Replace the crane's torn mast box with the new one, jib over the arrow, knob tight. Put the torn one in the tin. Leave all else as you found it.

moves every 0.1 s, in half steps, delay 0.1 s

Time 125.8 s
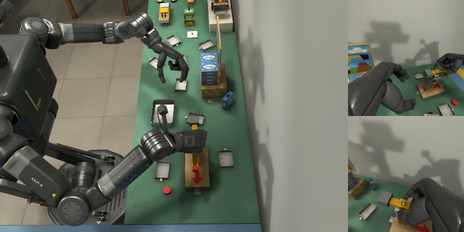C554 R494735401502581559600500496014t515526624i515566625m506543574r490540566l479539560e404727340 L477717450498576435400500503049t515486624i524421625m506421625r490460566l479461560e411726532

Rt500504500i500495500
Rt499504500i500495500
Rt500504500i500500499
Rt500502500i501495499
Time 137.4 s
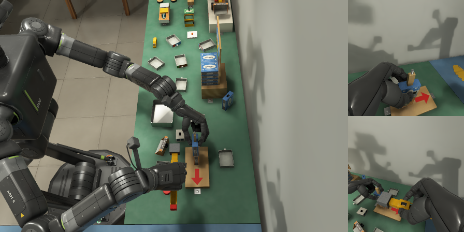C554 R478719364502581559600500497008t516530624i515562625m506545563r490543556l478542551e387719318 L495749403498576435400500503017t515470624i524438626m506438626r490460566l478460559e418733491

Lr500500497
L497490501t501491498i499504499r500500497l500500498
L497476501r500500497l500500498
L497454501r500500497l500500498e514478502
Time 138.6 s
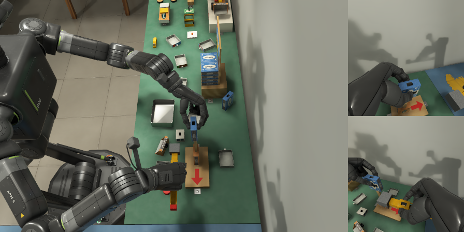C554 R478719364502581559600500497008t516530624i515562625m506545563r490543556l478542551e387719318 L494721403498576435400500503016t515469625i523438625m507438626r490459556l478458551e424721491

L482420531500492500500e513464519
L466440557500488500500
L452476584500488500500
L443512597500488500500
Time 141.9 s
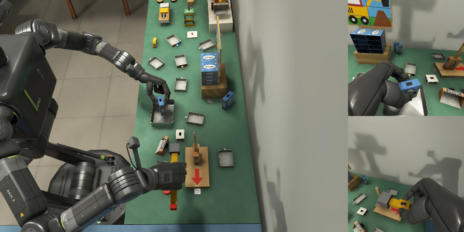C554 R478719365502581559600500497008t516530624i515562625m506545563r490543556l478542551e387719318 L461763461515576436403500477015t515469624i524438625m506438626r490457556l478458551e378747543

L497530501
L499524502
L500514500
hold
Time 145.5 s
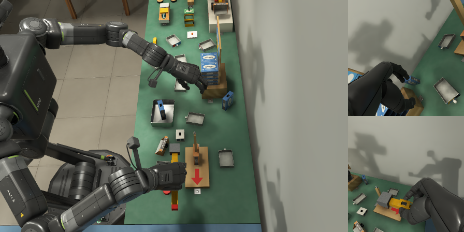C554 R478719364502581559600500497007t516531624i515563626m506545563r490543556l478542551e387719318 L499745461525595517409516539046t515484624i524423625m506422625r490459566l479461559e417721525

L564508500535518489500
L564514498535518489500e526474457
L562520499535518489500e525476454
L559528500533518490500
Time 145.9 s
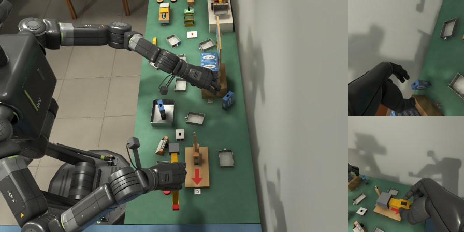C554 R478719364502581559600500497007t516531624i516562626m506545563r490543556l478542551e387719318 L513747461535586537417510554046t515484624i524423625m506422625r490459566l479461559e424715515

L555534500533518490500
L550542500533516490500
L542548499530516491500
L529550500520512494500
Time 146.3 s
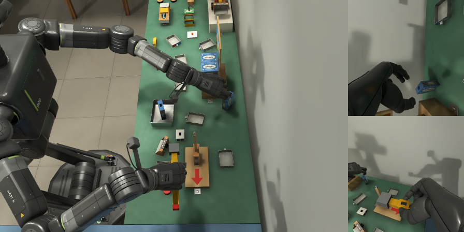C554 R478719364502581559600500497007t516531624i516562626m506545563r490543556l478542551e387719318 L523753461543575549423503563046t515484624i524423625m506422625r490459566l479461559e426714507

L513546501511506496500
L502528501
hold
L497498501
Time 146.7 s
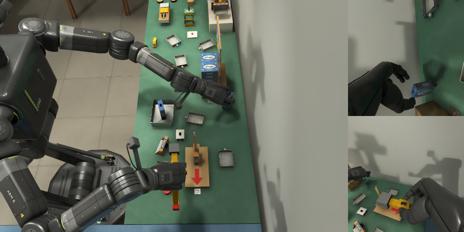C554 R478719364502581559600500497007t516531624i516562626m506545563r490543556l478542551e387719318 L526761461547571553425499567046t515484624i524423625m506422625r490459566l479461559e426716502

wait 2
L503510508t500495500i500505500m500504500
L507522514500502500500
L510530517t500495500i500505500m500504500
L510530517t500496500i500504500m500504500
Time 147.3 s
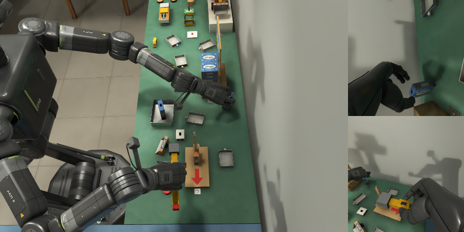C554 R478719364502581559600500497007t516531624i516562626m506545563r490543556l478542551e387719318 L527763462547571553426500567039t515480624i524426625m506425625r490459566l479461559e425717501

L508528517t500496500i500504500m501504500
L508526517t500496500i500504500m501504500
L507522514t500496500i500504500m500504500
L506520511t500496500i500504500m500504500
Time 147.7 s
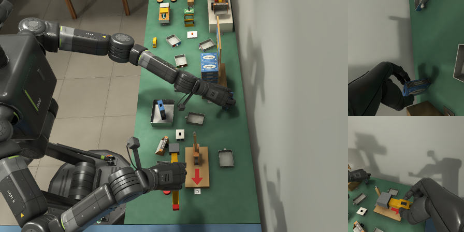C554 R478719364502581559600500497007t516531624i516562626m506545563r490543556l478542551e387719318 L529769465547571553426499567029t515476624i523432625m507430625r490459566l479461559e425719499

Rt502513496 Lt500495500i500504500m500504500
L500504504t500495500i500505500m500504500
Lt500495500i500505500m500504500
Lt500498500i501500500m500504500
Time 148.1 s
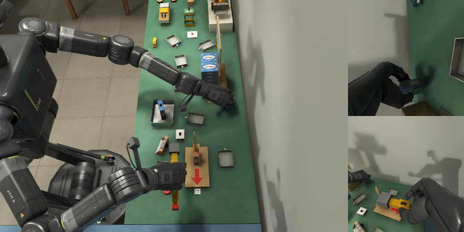C554 R478719364502581559600500497008t516531624i516562626m506545563r490543556l478542551e387719318 L530772466547571553426500567019t515470625i524437625m506435625r490459566l479461559e425720498

Lt500500499i500499500m500505501
Lt501495498i499503499m500501499
Lt501490497i499506499m500502498r500500498l500500498
Lt501489498r500500497
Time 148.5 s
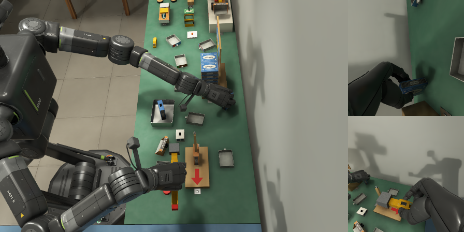C554 R478719364502581559600500497008t516531624i516562626m506545562r490543556l478542551e387719318 L530772466547571553426500567017t515470624i524437625m507438626r490459566l479461559e425720498

Lm499503499r500500497l501500497
Lr500500497
Lr500500497l501499497
L499486502i499506498m500504498r500500497
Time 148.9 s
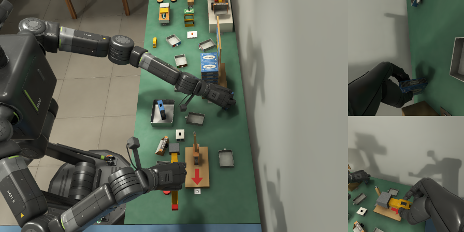C554 R478719364502581559600500497008t516531624i516562626m506545562r490543556l478542551e387719318 L530772466547571553426500567016t515468624i524438626m506437625r490459562l479461556e425720498

L499468502
L495442496r500499497l500500498
L486422487498502499500e509470530
L467414472498504499500
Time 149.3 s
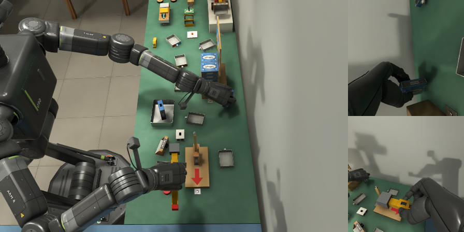C554 R478719364502581559600500497008t516531624i516562626m506545562r490543556l478542551e387719318 L530767466547571553426499567015t515469625i524438626m506438625r490459559l479460554e425718500

L444418460500506500500r499499498l500499499
L419432451500506500500
L405444449500506500500
L395460451500506500500m500503499r500499499l500499499
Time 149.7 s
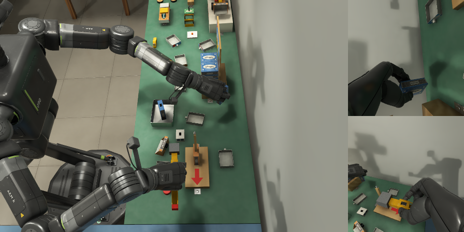C554 R478719365502581559600500497008t516531624i516562626m506545562r490543556l478542551e387719318 L521752459550571551428500570015t515469625i524438626m506438625r490458557l479459552e426714508

L391472456500506500500e493506525
L387484459499506502500
L384490460
L383498459501504503500
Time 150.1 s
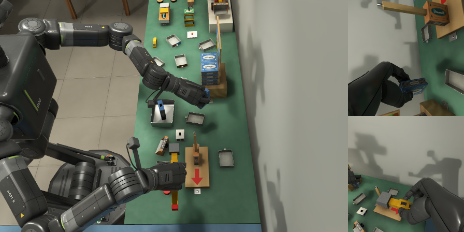C554 R478719364502581559600500497008t516531624i516562626m506545562r490543556l478542551e387719318 L501746450552570548431501573016t515469625i524438626m506438625r490457556l478458551e424715514

L383506459502504501500
L384516460500506500500e491524490
L384524460500506500500
L387530463
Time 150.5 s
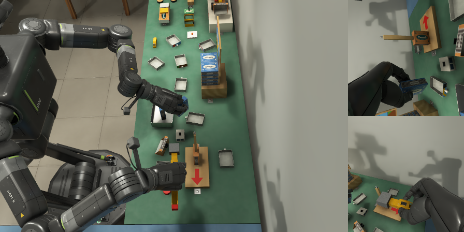C554 R478719364502581559600500497008t516531624i516562626m506545562r490543556l478542551e387719318 L479747442553570547434500575016t515469625i524438626m506438625r490457556l478458551e422720514

L390540462499504502500
L395548464499504502500
L404554466500506500500e484542467
L421556471e484536471
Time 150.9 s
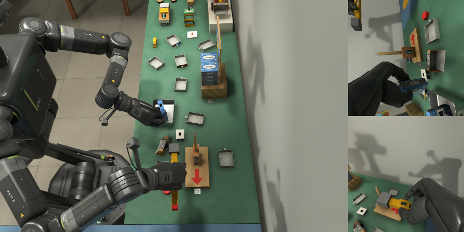C554 R478719364502581559600500497008t516531624i516562626m506545562r490543556l478542551e387719318 L458754434555571545437500577016t515469625i524438626m506437625r490457556l478458551e419728510

L447556481
L473550492
L489542500
L496534500
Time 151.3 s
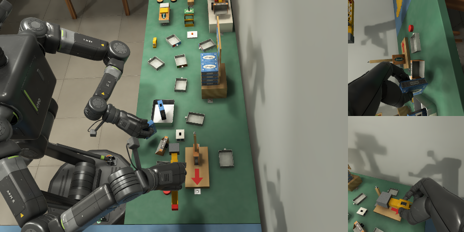C554 R478719364502581559600500497008t516531624i516562626m506545562r490543556l478542551e387719318 L447765430556570544438500578016t515469625i524438626m506437625r490457556l478458551e416734506

L499530502
L499524502500502500500
hold
hold
